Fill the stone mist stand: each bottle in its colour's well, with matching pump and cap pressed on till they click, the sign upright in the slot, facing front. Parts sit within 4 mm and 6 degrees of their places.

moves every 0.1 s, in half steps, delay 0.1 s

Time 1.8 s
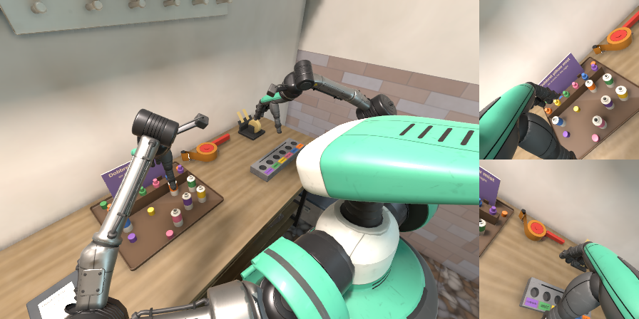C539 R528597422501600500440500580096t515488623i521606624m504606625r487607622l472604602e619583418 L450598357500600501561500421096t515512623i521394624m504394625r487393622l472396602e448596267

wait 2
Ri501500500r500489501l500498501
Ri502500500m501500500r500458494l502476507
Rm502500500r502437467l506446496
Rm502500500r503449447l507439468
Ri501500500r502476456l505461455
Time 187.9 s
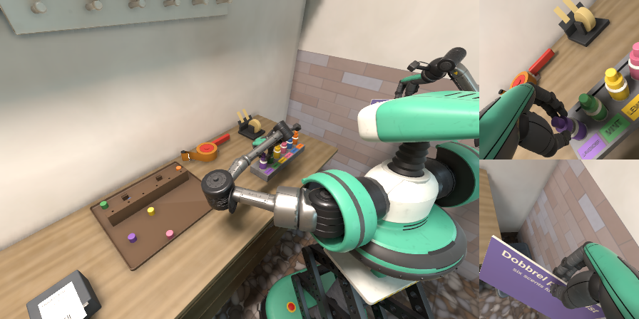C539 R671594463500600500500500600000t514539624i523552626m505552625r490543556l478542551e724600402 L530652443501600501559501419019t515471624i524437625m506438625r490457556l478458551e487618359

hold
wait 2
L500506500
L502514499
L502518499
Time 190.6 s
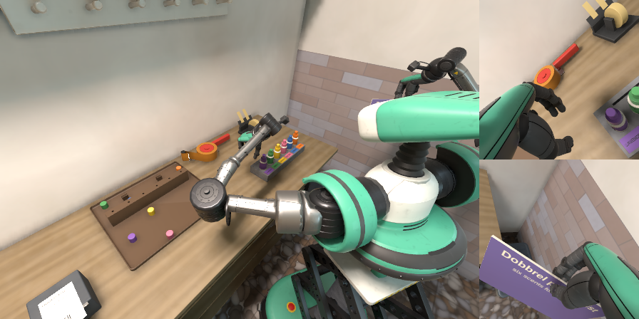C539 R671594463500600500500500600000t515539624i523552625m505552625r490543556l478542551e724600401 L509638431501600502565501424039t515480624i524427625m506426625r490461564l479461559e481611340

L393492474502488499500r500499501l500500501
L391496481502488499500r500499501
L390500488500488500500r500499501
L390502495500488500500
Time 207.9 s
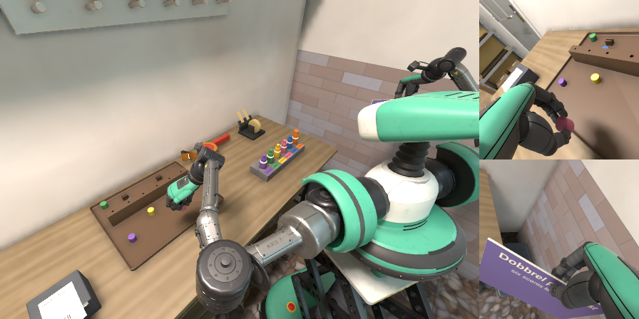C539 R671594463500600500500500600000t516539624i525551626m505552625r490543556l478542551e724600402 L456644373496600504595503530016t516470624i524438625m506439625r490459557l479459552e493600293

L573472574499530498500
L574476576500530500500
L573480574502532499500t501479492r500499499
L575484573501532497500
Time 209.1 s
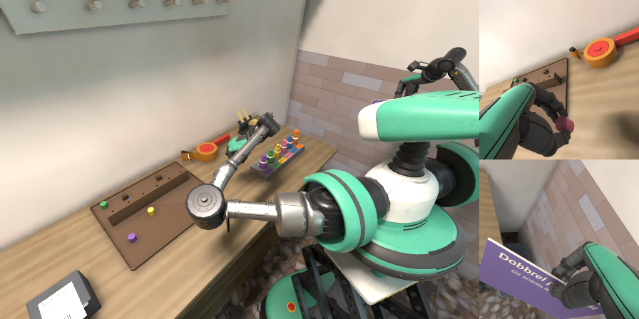C539 R671594463501600500500500600000t516539624i525551626m505552625r490543556l478542551e724600401 L505635421500600505593502464016t515470624i524438625m506439625r490458556l478458551e482610341

L576496575501530497500
L576498575502530499500e523500583
L576500575502528499500
L577500574502528499500
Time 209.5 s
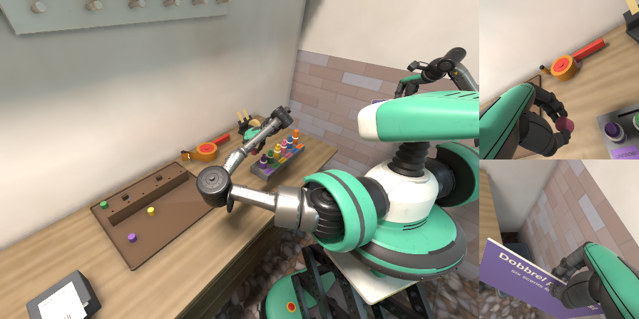C539 R671594463501600500500500600000t516539624i525551626m505552625r490543556l478542551e724600402 L524634439501600505582502442016t515470624i524438625m506439625r490458556l478458551e486611360

L577500574502530499500
L576502575502530499500
L576502575502530499500e542496564
L576504575502530499500e542494559
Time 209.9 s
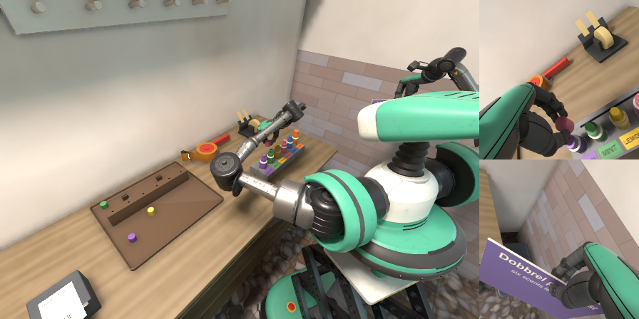C539 R671594463501600500500500600000t516539624i525551626m505552625r490543556l478542551e724600402 L540634455502600504567502426016t515470624i524438625m506439625r490458556l478458551e495611375

L576506575502528499500e549496559
L573512574502524499500e552502558
L570516571502518499500e555502553
L553528553
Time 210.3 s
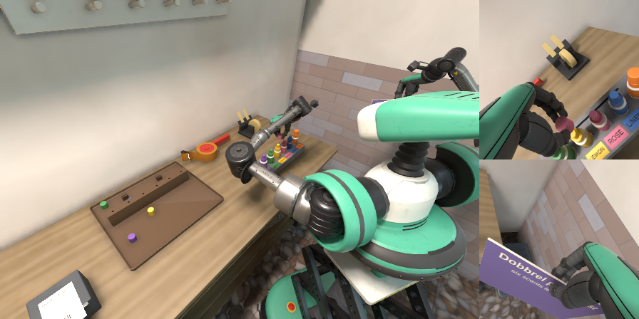C539 R671594463501600500500500600000t516539624i525551626m505552625r490543556l478542551e724600402 L554637469503600503555501417016t515470624i524438625m506439625r490458556l478458551e507611388

L532534531
L513526512
L501508504t501479493m500511495r500499500
hold
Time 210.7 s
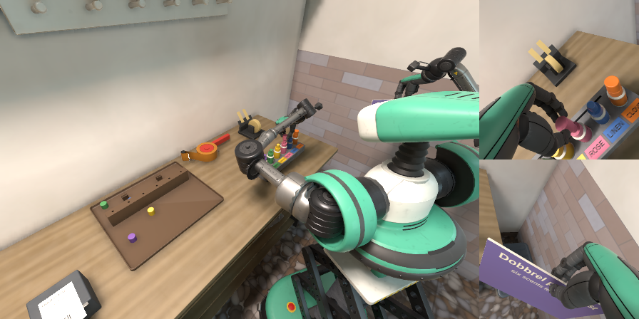C539 R671594463500600500500500600000t516539624i525551626m505552625r490543556l478542551e724600402 L559642473503600504554502416016t515470624i524438625m506439625r490458556l478458551e511612391

hold
L500504500
L500506500
L498506501
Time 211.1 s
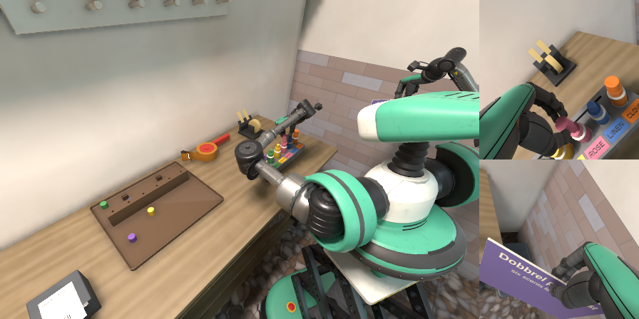C539 R671594463500600500500500600000t516539624i525551626m505552625r490543556l478542551e724600402 L559643473503600504554502416016t515470624i523438625m506439625r490457556l478458551e511613391

L498504501
L498504501
L498504501
L497504499
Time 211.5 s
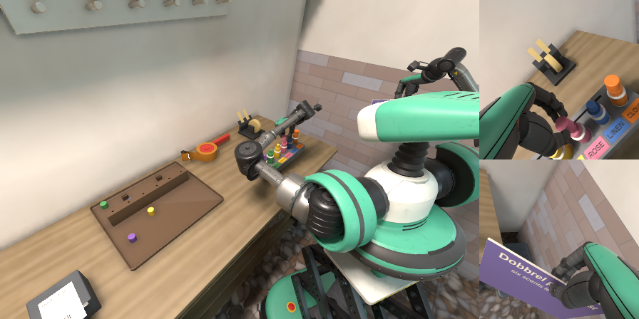C539 R671594463500600500500500600000t516539624i525551626m505552625r490543556l478542551e724600402 L558644474503600504554502416016t515470624i523438625m506439625r490457556l478458551e511613391

L497504499
hold
hold
L500500500
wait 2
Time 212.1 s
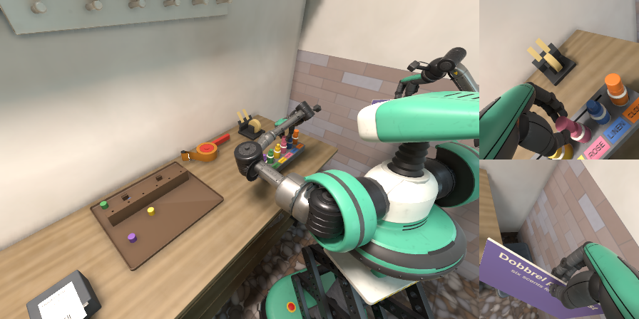C539 R671594463500600500500500600000t516539624i525551626m505552625r490543556l478542551e724600402 L558644474503600504554502416016t515470624i523438625m506439625r490457556l478458551e510614390

L502506499
L502514499
L501518497
L501518497
L500518500
